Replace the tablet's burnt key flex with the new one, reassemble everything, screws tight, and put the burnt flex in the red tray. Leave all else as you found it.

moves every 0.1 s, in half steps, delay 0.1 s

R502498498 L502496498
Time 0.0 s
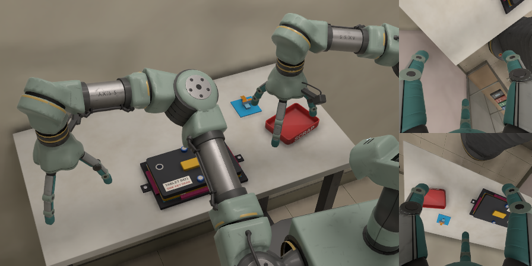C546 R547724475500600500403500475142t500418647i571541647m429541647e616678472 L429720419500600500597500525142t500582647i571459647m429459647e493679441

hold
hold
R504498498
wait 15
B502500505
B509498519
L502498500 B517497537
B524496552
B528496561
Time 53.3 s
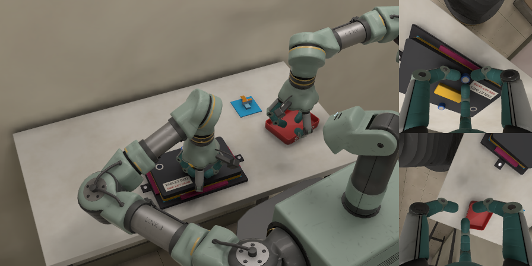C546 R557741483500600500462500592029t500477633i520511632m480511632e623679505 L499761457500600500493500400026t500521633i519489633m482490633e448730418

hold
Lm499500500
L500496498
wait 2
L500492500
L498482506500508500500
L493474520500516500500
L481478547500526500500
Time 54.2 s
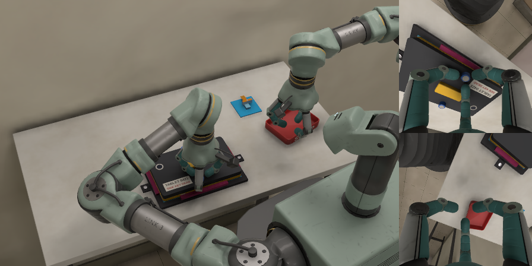C546 R557741483500600500462500592029t500477633i520511632m480511632e623679505 L498759459500600500489500401027t500522633i519490633m481490633e448727419

L469488572500532500500
L462496591502534500500
L462498591502534500500
L467498578502530500500
L476496560502530500500
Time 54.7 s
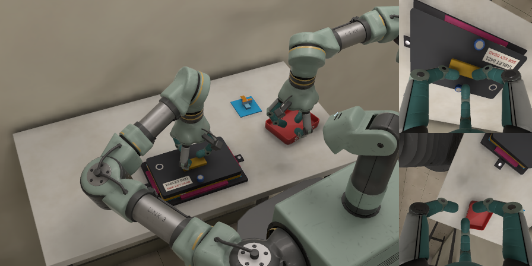C546 R557741483500600500462500592029t500477633i520511632m480511632e623679505 L490758478500600499464500407027t500522633i519490633m481490633e451720424

L486498535502542500500e507466512
L495498512502562502500
L498500500502590502500
L502500496500612500500
L500500498500626500500
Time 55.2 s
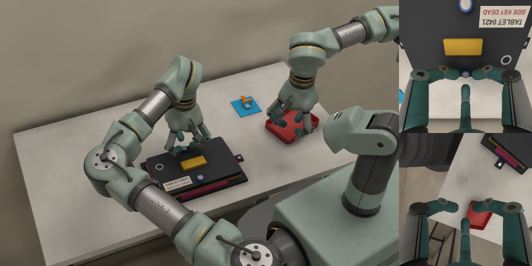C546 R557741483500600500462500592029t500477633i520511632m480511632e623679505 L488758482500600500426500432027t500522633i519490633m481490633e451713424

L500500498500630500500
L500500498500630500500
L502500496500630500500
L502502498500632500500
L500500498500632500500
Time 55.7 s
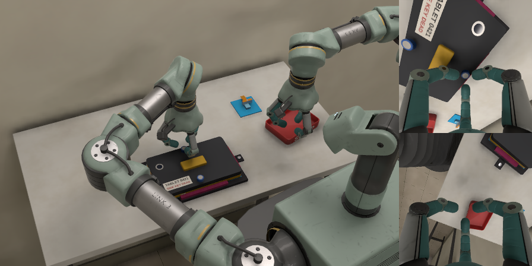C546 R557741483500600500462500592029t500477633i520511632m480511632e623679505 L488759482500600500407500538027t500522633i519490633m481490633e451706423

L500502498500632500500
L500500498500630500500
L502500496500630500500e502486500
L502500498500630500500
L502500498500632500500
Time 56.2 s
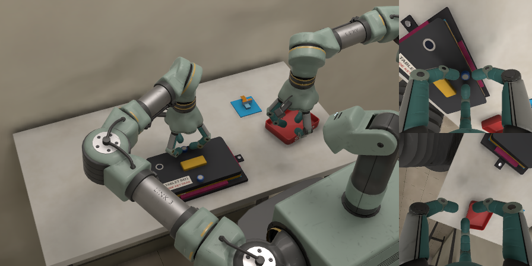C546 R557741483500600500462500592029t500477633i520511632m480511632e623679506 L488759482500600500475500597027t500522633i519490633m481490633e452701422

L500502498500632500500
L500500498500632500500
L500502496500630500500
L500500498500630500500
L502500498500630498500
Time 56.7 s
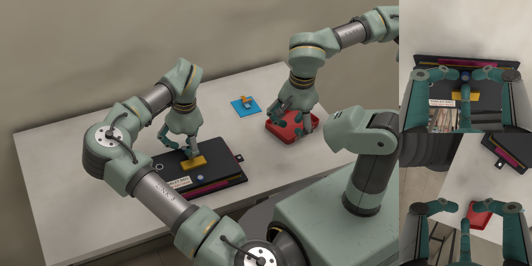C546 R557741483500600500462500592029t500477633i520511632m480511632e623679506 L488760482500600500571500571027t500522633i519490633m481490633e452696422

L500500498500632498500
L500500498500632500500
L500500496500632500500
L502500498500630500500
L502500498500630500500
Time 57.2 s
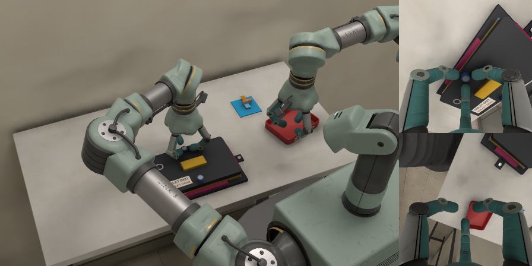C546 R557741483500600500462500592029t500477633i520511632m480511632e623679506 L488761482500600500594500465027t500522633i519490633m481490633e453692422

L500502498500630500500
L500500498500632500500
L500500498500628500500
L500500498500608500500
L500502496500584500500
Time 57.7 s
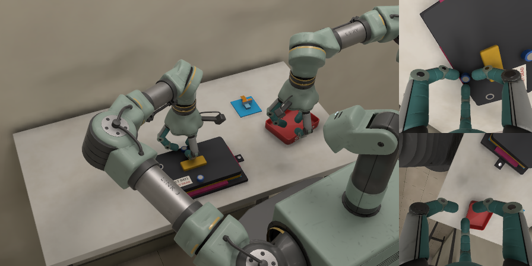C546 R557741483500600500462500592029t500477633i520511632m480511632e623679506 L488761482500600500529500404027t500521632i519490633m481490633e455689422

L500502496500548500500
hold
hold
hold
Lt500495501i495502500m504502500
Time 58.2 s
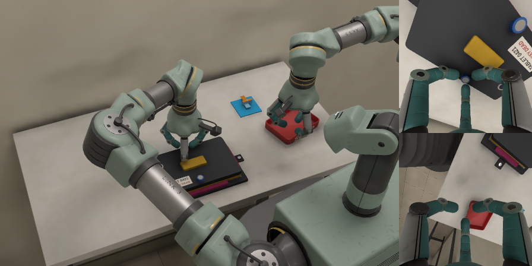C546 R557741483500600500462500592029t500477633i520511632m480511632e623679506 L489762482500600499500499400027t500521632i519490633m481490633e455689422

L498500498502498500500t500495500
Lt500495500i495502500m504502500
L500502500502496500500t500496500i495503500m504502500
Lt500496500i496503500m504502500
L502498498500496500500t500501500i500500499m504503500
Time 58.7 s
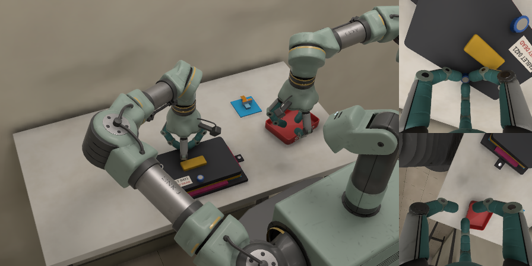C546 R557741483500600500462500592029t500477633i520511632m480511632e623679506 L488762482500600500502500400014t500515633i512492633m487492633e455689422

L500498498500496500500t500500499i498501498m501501499
L500498498500492500500t500489492i484509487m515508487e498512502
L502498496500470500500t500480485i475515475m524514475
L502496496502440500500t500480484i474515474m525514474
L502496496502408500500t500481485m524514475
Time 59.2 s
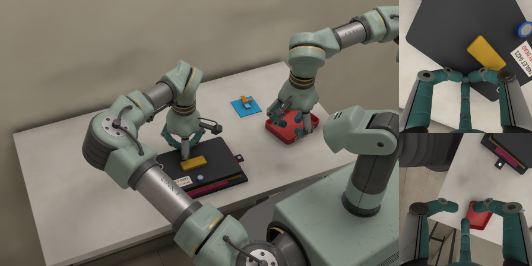C546 R557741483500600500462500592029t500477633i520511632m480511632e623679506 L488762482500600500520500402011t500514632i512493632m489493632e454691422

L502496498500386500500t500481485m524515475
L502496498500374500500t500479482i471517469m526517470
L502496498500370500500t500477479i469518464m528518465
L502496498500368500500t500474476i468519459m530519460
L502496498500368500500
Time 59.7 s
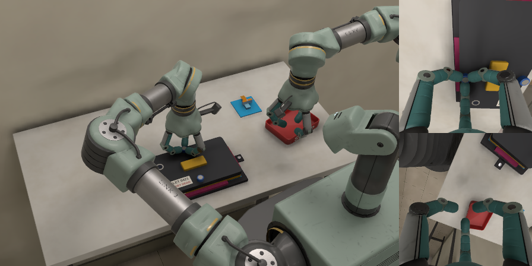C546 R557741483500600500462500592029t500477633i520511632m480511632e623679506 L488762482501600500595499470011t500513632i512493632m489493632e453693422

L502496498500368502500
L502496498500368502500
L500496498500368500500
L500496498500368500500
L500496498500370500500e496528504
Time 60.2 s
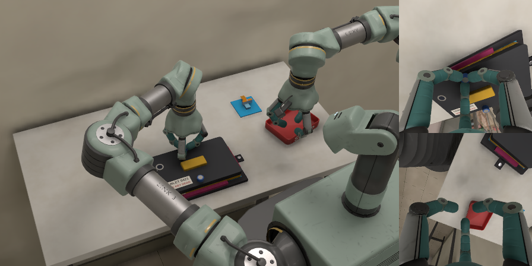C546 R557741483500600500462500592029t500477633i520511632m480511632e623679506 L488762482501600500581500559011t500513632i512493632m489493632e452697422

L500496498500370502500
L500498498500368500500t500476477i468518461m529519462
L500498498500368502500t500478481i471516467m526517468
L500498498500368500500t500479481i471516468m526517469
L500498498500368500500t500477478i469517463m528518464
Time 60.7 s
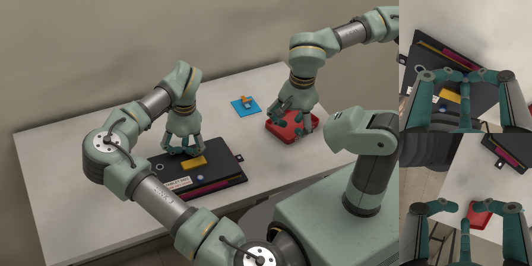C546 R557741483500600500462500592029t500477633i520511632m480511632e623679505 L489762482500600500490500600011t500513632i512493633m489493632e451702422

L500498498500368500500t500475475i467518458m530519459
L500496498500370500500
L500496498500370500500
L500496498500368500500
L500496496500368500500e503534508
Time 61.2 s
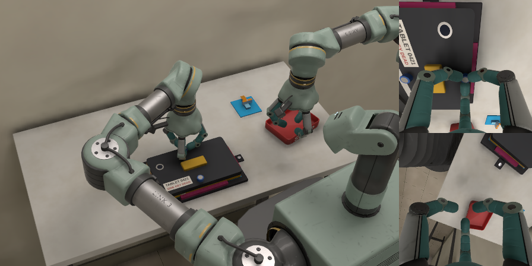C546 R557741483500600500462500592029t500477633i520511632m480511632e623679506 L488762482500600500405500533011t500513632i512493633m489492632e451707423

L500496496500368500500
L500498496500370500500t500476477i468518461m529519461
L502498496500368500500t500479481i471517467m526518467
L502498496500368500500i471516469m526518469
L502498498500368500500t500477479i469517464m528519464
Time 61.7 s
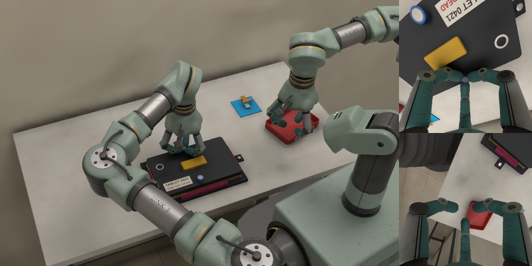C546 R557741483500600500462500592029t500477633i520511632m480511632e623679506 L488762482500600500424500435011t500513632i512493633m489493632e451715424

L502498498500370500500t500475476i467518459m530519459
L502498498500372500500
L502498498500382500500
L502498498500392500500m530520459e511544507
L502498498500412500500
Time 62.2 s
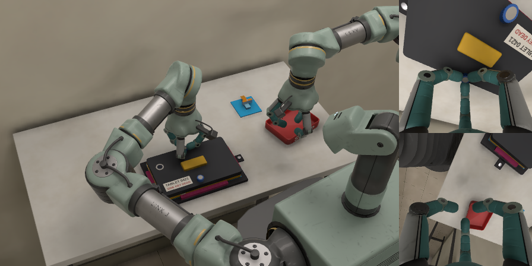C546 R557741483500600500462500592029t500477633i520511632m480511632e623679506 L488762482500600500508500400011t500513632i512493633m489493632e452722425

L502498498500446500500
hold
hold
hold
Lt500479481i471516468m527518468
L502498498500508500500t500490493i485508489m514509489
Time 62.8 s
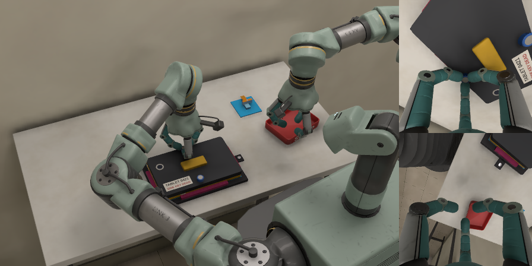C546 R557741483500600500462500592029t500477633i520511632m480511632e623679506 L488762482500600500524500403011t500513632i512493633m489493632e454727426

L502498498500534500500t500501500i500500501m501500500
L502498498500566500500t500502500i501499500m499499500
L500498498500598500500t500503500i503499500m498498500
L500498498500616500500t500504499i504498499m497498499e489456493
L500498498500626500500t500503500
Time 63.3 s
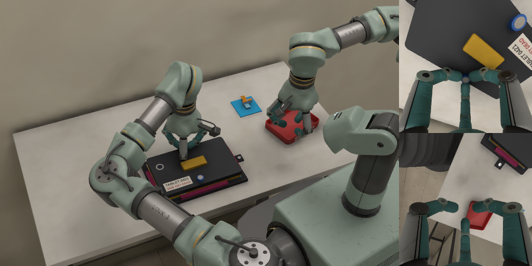C546 R557741483500600500462500592029t500477633i520511632m480511632e623679506 L488762482500600500479500402017t500516632i514492633m486491633e453722425

L500496498502630500500i502499500
L500498498502630500500
L500496498502630500500
L500496498500630500500
L500498498500632500500
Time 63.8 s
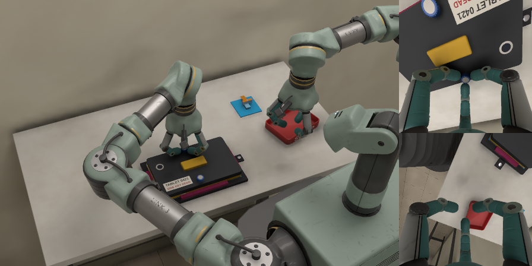C546 R557741483500600500462500592029t500477633i520511632m480511632e623679506 L488762482500600500406500467021t500519632i516490633m485490632e451713424

L500498498500632500500
L502498496500632500500
L500498496500630500500
L500498498500630500500i500501500
L500498498502630500500
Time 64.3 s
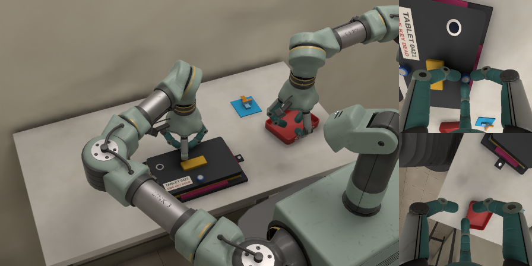C546 R557741483500600500462500592029t500477633i520511632m480511632e623679506 L488762482500600499430501572021t500519632i516491633m485490632e451705423

L502498498502632500500
L502496498502632500500e504486502
L500496498500632500500
L500498498500630500500
L500498498500630500500
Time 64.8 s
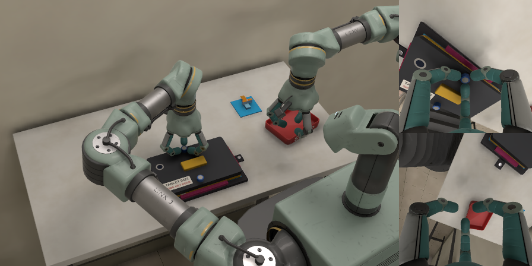C546 R557741483500600500462500592029t500477633i520511632m480511632e623679506 L488762482500600500517500599021t500519632i516491633m485490632e452701422

L502498498500630500500
L502498496500632500500m499500501
L500498496500632500500
L500498496502632500500
L500498498502632500500
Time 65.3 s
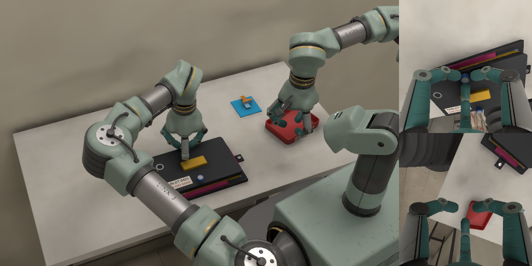C546 R557741483500600500462500592029t500477633i520511632m480511632e623679506 L488762482500600499593500536021t500519632i516491633m484491633e453695422

L500496498500630500500
L500496498500630500500
L500496498500630500500
L500498498500632500500
L502498498500632500500
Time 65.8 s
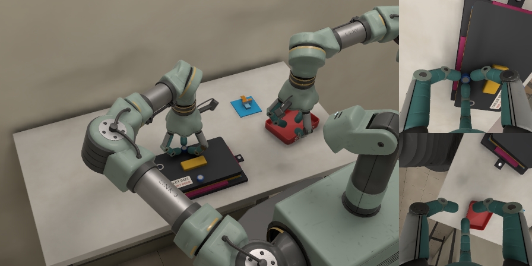C546 R557741483500600500462500592029t500477633i520511632m480511632e623679506 L488762482500600500572500430021t500519632i516491633m484491633e454691422

L502498498500632500500
L500500498500624500500t500500501
L500500498500586500500
hold
hold
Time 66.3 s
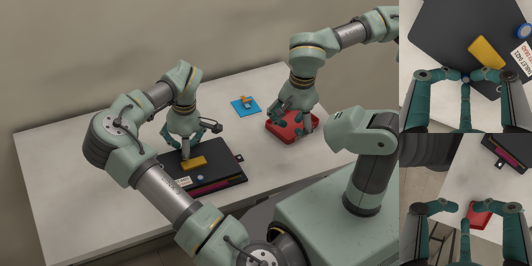C546 R557741483500600500462500592029t500477633i520511632m480511632e623679506 L488762483500600500502500400021t500518633i516491633m484491633e455689422

hold
hold
Lt500495500i496502500m505502500
L500498496500498500500
Lt500495500i496502500m505503500
L500498498500496500500t500500499i499500499m501501499
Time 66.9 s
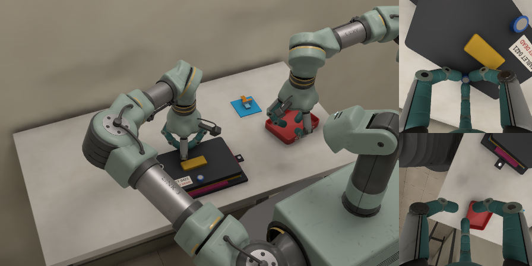C546 R557741483500600500462500592029t500477633i520511632m480511632e623679506 L488762482500600500501500400014t500515633i513492633m487492633e455689422

Lt500497497i495503496m505503496
L502498498500492500500t500493495i490506493m510506492
L502496498502470500500t500491494i488507491m512507490
L502496498502440500500m511507491
L500496498500406500500e496518502
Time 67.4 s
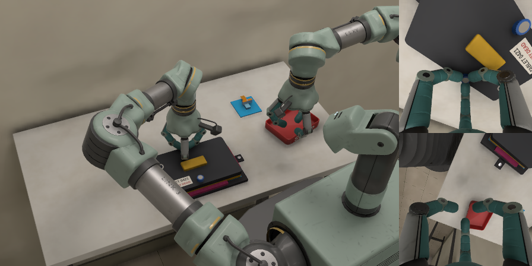C546 R557741483500600500462500592029t500477633i520511632m480511632e623679506 L488762482500600500513500401012t500514632i512493632m488493632e454690422

L500496498500384500500
L500496498500372500500
L500496498500370500500
L502496498500370500500
L502496498500370500500
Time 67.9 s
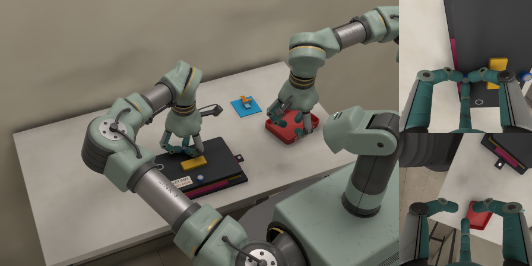C546 R557741483500600500462500592029t500477633i520511632m480511632e623679505 L488762482500600500587500451012t500514632i512494632m489493632e453693422

L500496498500368500500
L500496498500368500500
L500496498500368502500
L500496498500368502500
L500496498500368500500e496526504
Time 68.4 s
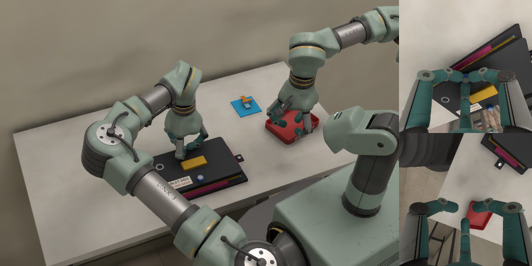C546 R557741483500600500462500592029t500477633i520511632m480511632e623679505 L488762482500600500586500550012t500514632i512494632m489493632e452697422

L500496498500368500500
L500496498500370500500
L500496498500370500500
L500496498500368500500
L500496498500368500500
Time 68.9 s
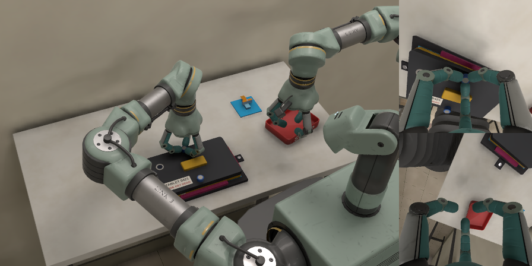C546 R557741483500600500462500592029t500477633i520511632m480511632e623679506 L488762482500600500501500600012t500514632i512493632m488493632e451702422

L500496498500368500500
L500496498500370500500
L500496498500368500500e500532506
L500496498500368500500
L500496498500368500500m510508492
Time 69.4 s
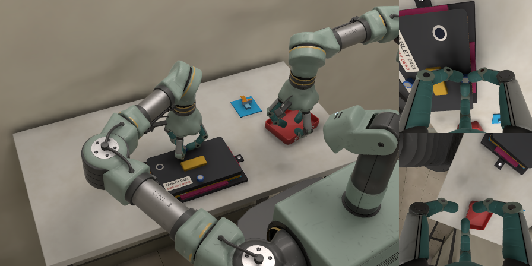C546 R557741483500600500462500592029t500477633i520511632m480511632e623679506 L488762482500600500414500551012t500514632i512493632m489493632e451708423

L500496498500370500500
L500496498500370500500
L500496498500370500500
L500496498500368500500
L500496498500368500500
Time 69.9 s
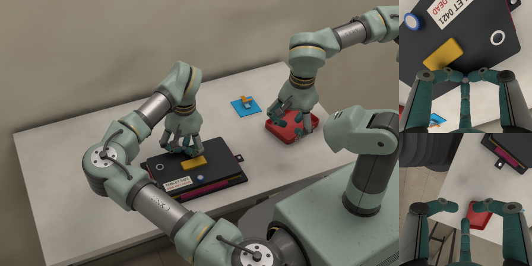C546 R557741483500600500462500592029t500477633i520511632m480511632e623679506 L488762482500600500412500453012t500514632i512493632m489493632e451714424

L500496498500368500500e509536509
L500496498500372500500
L500496498500382500500
L500496498500392500500e513538511
L500496498500412500500
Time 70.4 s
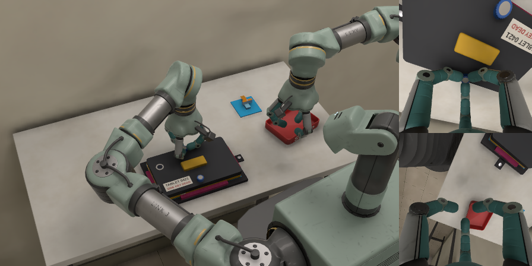C546 R557741483500600500462500592029t500477633i520511632m480511632e623679506 L488762482500600500492500400012t500514632i512494632m489493632e453722425

L502496498500446500500
hold
hold
hold
hold
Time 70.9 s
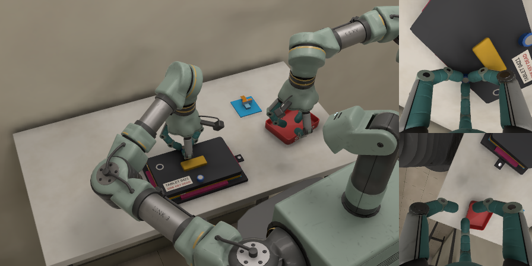C546 R557741483500600500462500592029t500477633i520511632m480511632e623679506 L488762482500600500524500403012t500514632i512494632m488493632e454727426

hold
hold
L502494498
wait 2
Lt500495497i492503495m506505495
L502494498500506500500t500499499i499501499m501501499
L502494498500534500500t500501500i501500500m499499500
L502496498500566500500t500503500i502499500m498499500
L500496498500596500500i503499500
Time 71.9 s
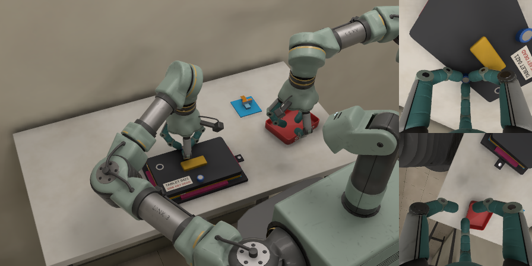C546 R557741483500600500462500592029t500477633i520511632m480511632e623679505 L489761482500600500497500400016t500516632i513493632m486492633e454725426

L500498498500616500500e489456493
L500498498500626500500
L500498496500630500500t500501500i501499500m499499500
L500498496500630500500
L500498498500630500500m499499500
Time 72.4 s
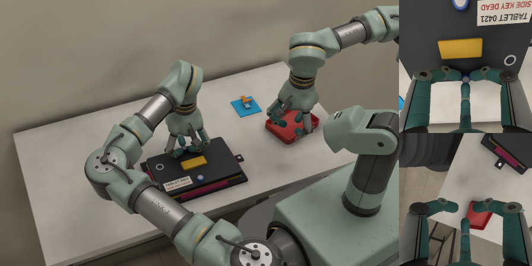C546 R557741483500600500462500592029t500477633i520511632m480511632e623679506 L489761482500600500420499440019t500518632i516492632m485491633e452715424

L500498498500630498500
L500496498500630498500m499500500
L500496498500632500500
L500496498502632500500
L502498498500632500500
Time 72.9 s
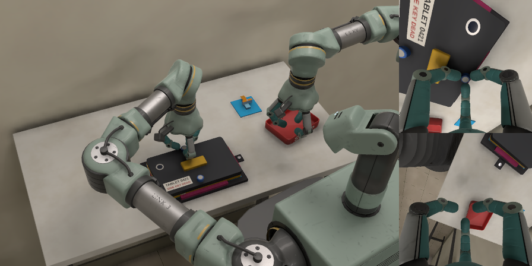C546 R557741483500600500462500592029t500477633i520511632m480511632e623679506 L488761483500600500408500538020t500518632i516491632m484491633e451708423

L502498496500630500500
L502498498500630500500
L500496498500630500500
L500498498500632500500e504486502
L500496498502632500500
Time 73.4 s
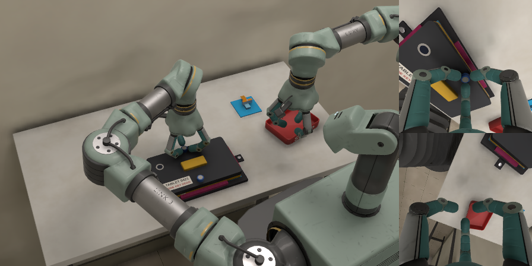C546 R557741483500600500462500592029t500477633i520511632m480511632e623679506 L489761482500600500496500600020t500518632i516491632m484491633e452702423

L500498498500632500500
L500496498500630500500
L502498498500630500500
L502498498500630498500
L500498496500632500500
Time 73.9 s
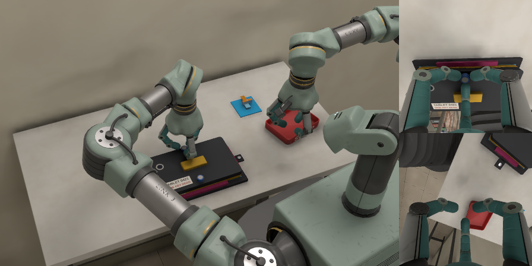C546 R557741483500600500462500592029t500477633i520511632m480511632e623679506 L489761483500600500584500555020t500518632i516491632m484491633e452697422

L500498498500632500500
L500496498500632500500
L500496498500630500500
L500498498500630500500
L502498496500632500500
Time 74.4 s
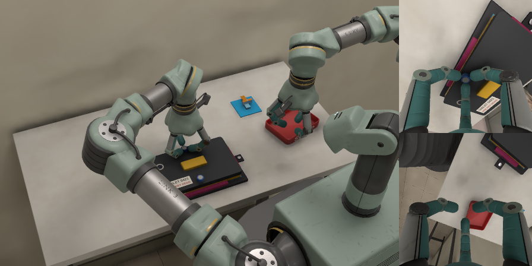C546 R557741483500600500462500592029t500477633i520511632m480511632e623679506 L488761483500600500590500456020t500518632i516491632m484491633e453693422

L500498498500632500500
L500496498500632498500
L500496498500630500500
L502498498500624500500
L502498498500586500500
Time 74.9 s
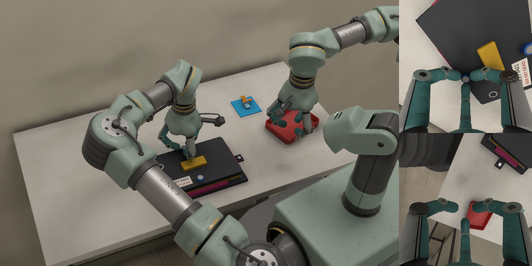C546 R557741483500600500462500592029t500477633i520511632m480511632e623679506 L489761482500600500510500401020t500518632i516491632m484491633e454689422

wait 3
L500498498500500500500
hold
hold
L502498496
hold
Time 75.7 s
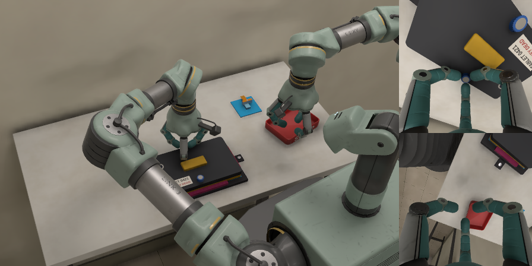C546 R557741483500600500462500592029t500477633i520511632m480511632e623679506 L488761482500600500500500400020t500518632i516491632m484491633e455689422

Lt500495500i496502500m504502500
L500496498500498500500
Li496502500m504502500
L500498498500496500500t500501500m500500499
Lt500497498i496502497m505503496
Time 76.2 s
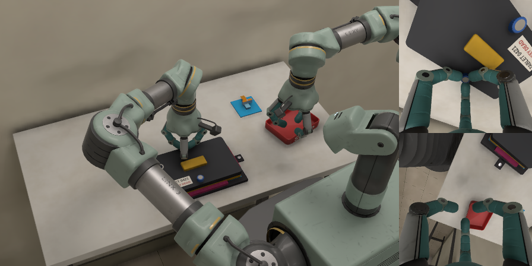C546 R557741483500600500462500592029t500477633i520511632m480511632e623679506 L488761482500600500502500400015t500515633i513493633m486492633e455689422

L500498498500496500500t500493495i491505493m510506493
L500498498500482500500i492504494m509505494
L500496498502454500500
L502496498502422500500i492504495
L502496498500396500500m508506495e496518504
